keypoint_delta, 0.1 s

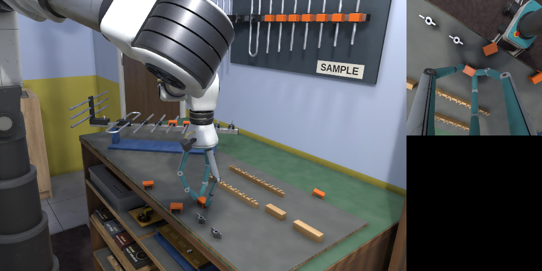R -1 426 772, 0 100 0, -58 0 81, 18, tips 0 -33 201, 5 4 199, -5 4 199. Base. Camera 453, 1 32 95, 100 -2 0

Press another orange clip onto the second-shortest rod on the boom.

R500495500498500504503500496t500525494i487480490m514480490 B500500500
